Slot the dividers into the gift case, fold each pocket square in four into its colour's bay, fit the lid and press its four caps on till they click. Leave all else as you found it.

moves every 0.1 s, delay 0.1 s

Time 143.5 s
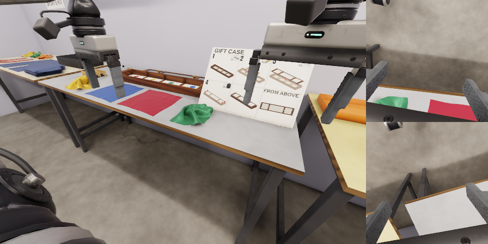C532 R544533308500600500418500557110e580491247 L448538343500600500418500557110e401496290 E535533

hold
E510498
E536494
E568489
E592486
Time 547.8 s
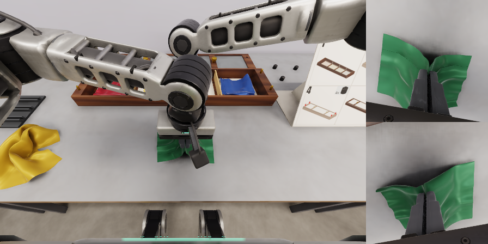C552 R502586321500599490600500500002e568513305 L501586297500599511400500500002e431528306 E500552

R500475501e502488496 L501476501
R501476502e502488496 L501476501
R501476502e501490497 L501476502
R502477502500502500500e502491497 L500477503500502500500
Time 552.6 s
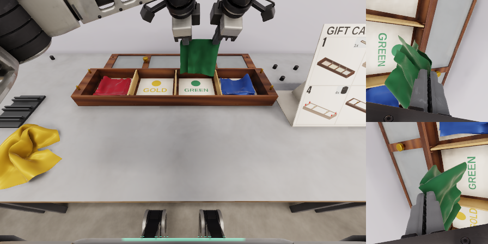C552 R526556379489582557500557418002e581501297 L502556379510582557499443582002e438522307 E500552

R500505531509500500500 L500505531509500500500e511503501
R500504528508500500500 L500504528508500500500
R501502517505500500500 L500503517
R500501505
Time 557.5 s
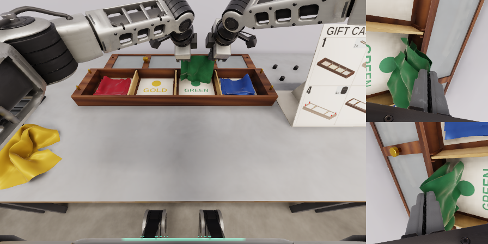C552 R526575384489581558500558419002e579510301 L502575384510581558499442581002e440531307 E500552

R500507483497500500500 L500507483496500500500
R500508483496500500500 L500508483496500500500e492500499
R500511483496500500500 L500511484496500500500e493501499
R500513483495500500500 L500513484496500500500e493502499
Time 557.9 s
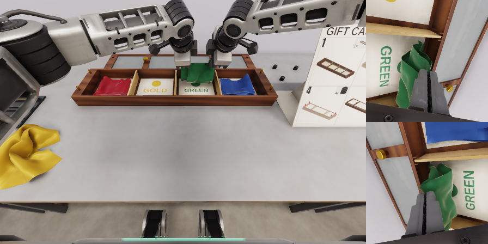C552 R526579377489584553500554416002e581509300 L502579377510584553499446584002e437532307 E500552

R500514483495500500500e502501499 L500514483495500500500
R500514484495500500500 L500514483495500500500
R500515485495500500500 L500515485495500500500
R500518486495500500500 L500518487495500500500
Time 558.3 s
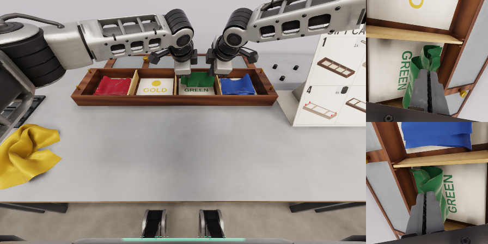C552 R526585370489588547500547412002e583510300 L502585369510588547499453588002e435533307 E500552

R500517487496500500500 L500517488495501500500
R500516488496500500500 L500517488495501500500
R500517489496500500500 L500516489496500500500
R500517491496500500500 L500516491497500500500
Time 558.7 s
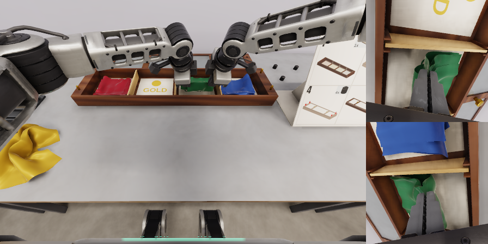C552 R526592364489590541500542409002e583513300 L502592364511591541500459591002e434537306 E500552

R500516492496500500500 L500516491497500500500
R500514492496500500500 L500515492496500500500
R500509494496500500500e497502502 L500509494495500500500
R500504495495500500500 L500503495495500500500
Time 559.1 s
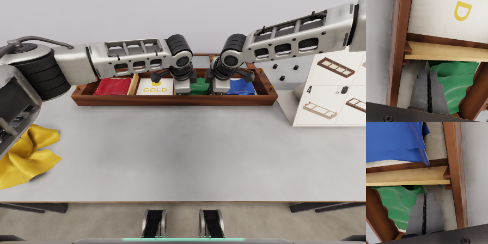C552 R526598361489593536500536407002e583515301 L502599361511593536500464593002e434540306 E500552

R500501496494500500500 L500501496495500500500
R500501496494500500500 L500501496495500500500
L500500498496500500500
hold
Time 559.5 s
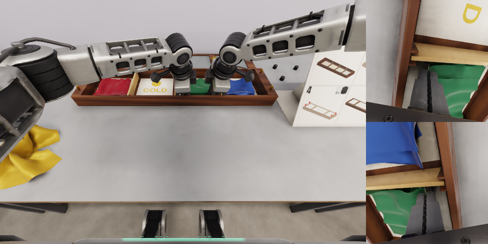C552 R526599359489595529500529404002e583516301 L502599359511595529499471596002e435540306 E500552

hold
L500500500
hold
R500500500499500500515 L500500500500500500515
hold
R500500500499500500500 L500500501499500501500
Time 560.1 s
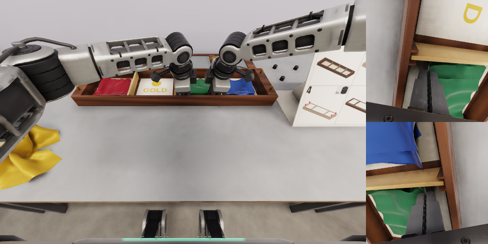C552 R526599359489595528500529404016e582516302 L502599359511595529500471596017e435540306 E500552

R500500501498500500500 L500500501498500501500
L501500500498500500500
R500500500499500500500 L500500500
R500495499499500500500 L500495499499500500500
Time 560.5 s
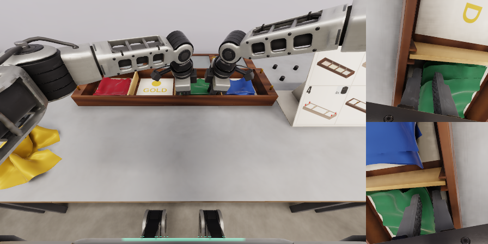C552 R526599360489596526500527404017e582517302 L502599359510596527500473596017e436540306 E500552

R500486498 L500487498
R500480496 L500481496
R500480495 L499480495
R500474494498500500500e502485495 L500474494498500500500
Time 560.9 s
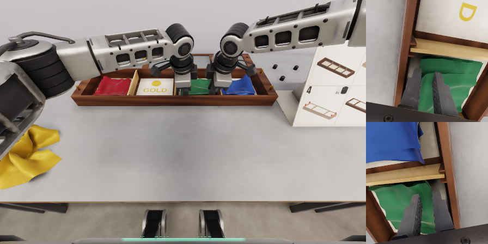C552 R526593358489596526500526403017e584513300 L502593358510596526500474597017e435537306 E500552

R500464492495500500500e501481494 L501463492495500500500
R500467492495500500500 L500467492495500500500
R500484496 L500484496
hold
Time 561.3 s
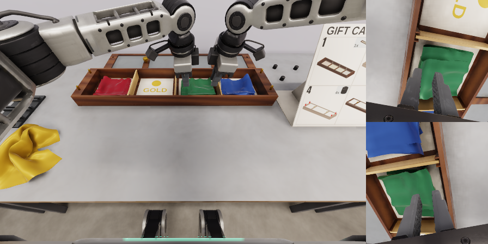C552 R526580355489597521500521402017e585507298 L502580355510597521500479598017e435531307 E500552

hold
hold
E508500
E532500
E563500
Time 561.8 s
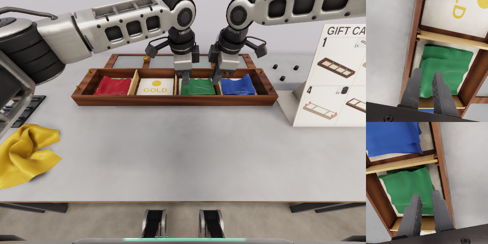C552 R529580355490597521499521402017e586507297 L505580355511597520501479598017e436531308 E501552

E587500
E593500
E577499
E548499
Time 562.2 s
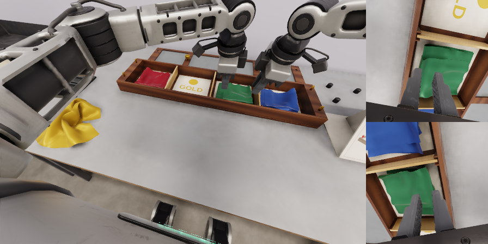C552 R570580337497597523465521409017e603507263 L547580346517597516535479591017e467531325 E521552

hold
hold
hold
hold
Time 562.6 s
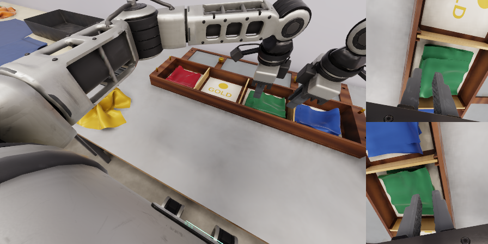C551 R582580328500597523454521413017e606507250 L561580339519597513546479587017e478531328 E528552

hold
hold
R515500495498500496496 L485497498499497502500
R531500491496500491492 L470494496498495503504
R536500489495501490500 L464493496498494503500
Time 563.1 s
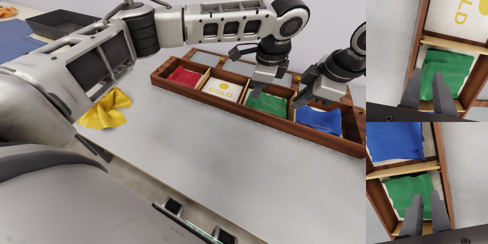C551 R588580326506598520456521413008e607507249 L554579339516598513543481588017e473531330 E528552

R536500489495501490500e501495496 L464494496498493504506e474493507
R537500489495501490500e501495496 L465494496498494505500
R535501490495501490492 L465494496498494505500
R533503491495501491500e504506498 L464495496497494504500
